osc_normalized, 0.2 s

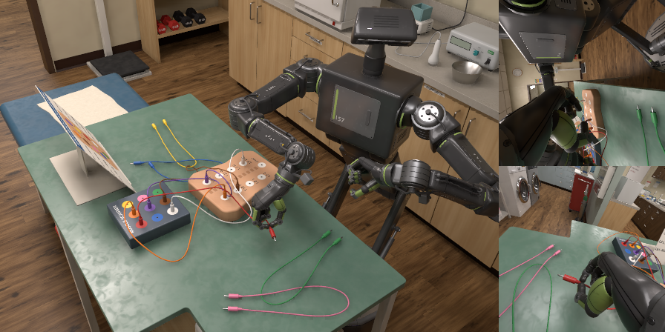R 578 33 1014, 18 26 -95, 82 -58 0, 0, tips 18 37 106, 19 52 108, 7 45 63, -10 42 56, -22 42 51. L 365 147 1088, 44 -59 -68, 80 60 -1, 12, tips 18 -28 106, 18 -66 107, 7 -44 74, -10 -41 66, -21 -39 60. Base. Camera 1345 589 1989, -60 -50 -62, -64 77 1

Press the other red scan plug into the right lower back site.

[-0.068, -0.108, 0.117, -0.115, 0.063, 0.304, 1.00, 0.000, 0.000, 0.000, 0.000, 0.000, 0.000, 0.000, 0.000, 0.000, 0.000, 0.000, 0.000, 0.000, 0.000, 0.000, 0.000, 0.000, 0.000, 0.000, 0.000, 0.000, 0.75, 0.000, 0.000, 0.000, 0.000, 0.000, 0.000, 0.000, 0.000, 0.000, 0.000, 0.000, 0.000, 0.000, 0.000, 0.000, 0.000, 0.000, 0.000]
